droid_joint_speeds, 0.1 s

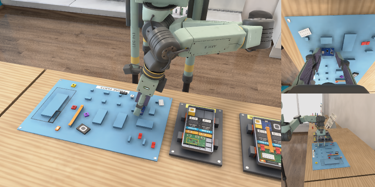R joints -79 100 73 130 62 85 38, 564 11 891, -1 -26 -96, 100 -3 0, 45. Torso joints 587. Camera 1107 159 1433, -73 -20 -66, -26 97 0

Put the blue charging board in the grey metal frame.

[0.00, -0.01, 0.01, 0.01, 0.01, -0.01, 0.00, 0.63, 0.000]
